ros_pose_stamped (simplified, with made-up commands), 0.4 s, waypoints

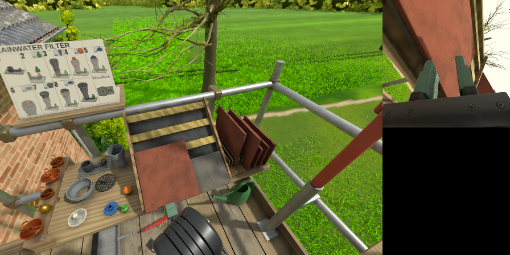R 76 478 69, 28 96 6, 7 -8 99, 30. Base. Head 51 42. Camera -8 232 737, 47 58 -66, 78 -62 0
pose: {position: {x: 0.0765, y: 0.4781, z: 0.0692}, orientation: {x: 0.130, y: 0.673, z: 0.725, w: 0.071}}
gripper: {position: 0.0300}
base: {forward: 0.0000, left: 0.0000, turn_left: 0.000}
head: {pan: 0.899, tilt: 0.728}

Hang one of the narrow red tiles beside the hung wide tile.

pose: {position: {x: 0.2162, y: 0.4397, z: 0.0940}, orientation: {x: 0.279, y: 0.633, z: 0.718, w: -0.078}}
